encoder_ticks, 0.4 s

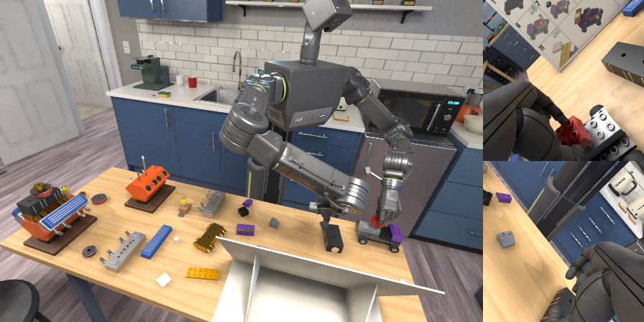R joints 90 43 -114 93 126 -77 -113, 418 -179 991, 0 0 -100, -87 50 0, 22, tips 13 15 90, 14 63 91, 5 37 62, -8 34 55, -18 33 50. L joints 41 39 -65 110 42 -58 18, 468 56 938, 0 0 -100, -69 73 0, 17, tips 13 -18 104, 12 -58 105, 5 -38 52, -8 -35 47, -18 -35 43. Torso joints 839. Base. Camera 771 -655 1508, -75 42 -51, 46 89 4
3071,2541,754,3106,3482,1172,768,22,13,15,90,14,63,91,5,37,62,-8,34,55,-18,33,50,2519,2488,1306,3299,2527,1391,2254,17,13,-18,104,12,-58,105,5,-38,52,-8,-35,47,-18,-35,43,839,0,0,2048

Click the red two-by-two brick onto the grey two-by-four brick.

3071,2541,754,3106,3482,1172,768,22,13,16,90,13,63,91,5,37,62,-8,34,56,-18,33,50,2510,2491,1303,3291,2525,1411,2243,1,14,-31,101,14,-45,102,5,-38,52,-8,-35,48,-18,-35,43,839,0,0,2048
